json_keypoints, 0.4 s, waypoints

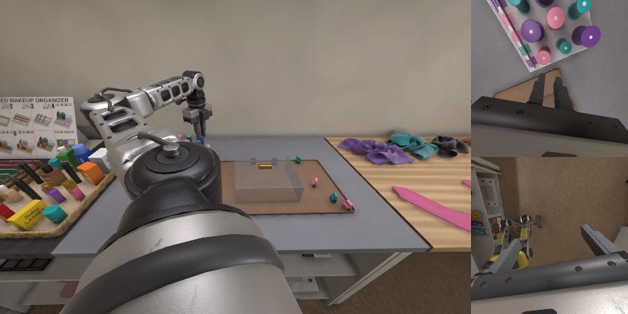R 281 -412 1223, 0 0 -100, 0 -100 0, 110. L 122 693 963, 0 0 -100, 82 58 0, 18. Base. Head 71 36. Camera 68 83 1273, 26 77 -58, 95 -32 0
{"right": {"points": [280.5, -412.4, 1343.5, 280.6, -347.4, 1223.5, 280.7, -477.4, 1223.5]}, "left": {"points": [121.4, 692.3, 1082.8, 137.0, 703.6, 962.9, 106.3, 682.0, 962.7]}, "base": [0.0, 0.0, 0.000], "head": [1.243, 0.621]}

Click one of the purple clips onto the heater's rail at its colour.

{"right": {"points": [280.8, -412.3, 1343.3, 280.8, -347.3, 1223.4, 280.9, -477.3, 1223.3]}, "left": {"points": [258.2, 650.3, 1100.6, 268.1, 666.3, 980.6, 247.6, 634.7, 980.6]}, "base": [0.1, 0.0, 0.000]}
